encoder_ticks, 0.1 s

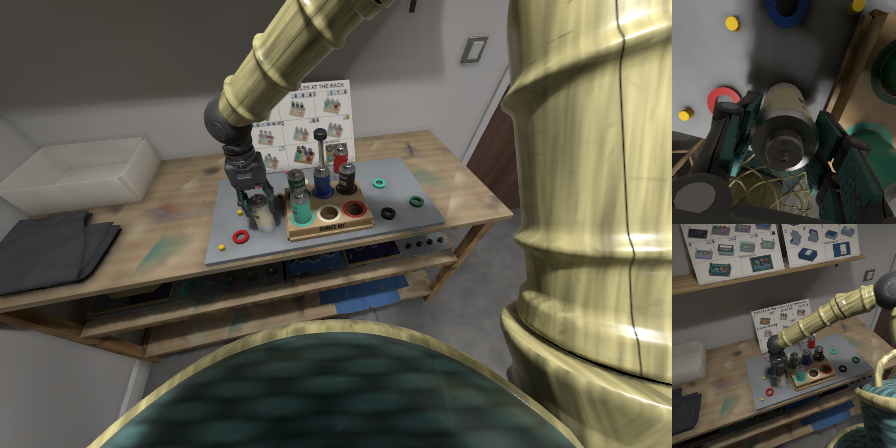R joints 138 -2 51 106 -41 -51 62, 579 193 939, 1 0 -100, 18 -98 0, 50. Torso joints 533. Camera 127 -3 1378, 65 -2 -76, -4 -100 0
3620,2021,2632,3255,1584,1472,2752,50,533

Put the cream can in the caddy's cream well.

3627,2026,2637,3254,1591,1462,2747,40,533
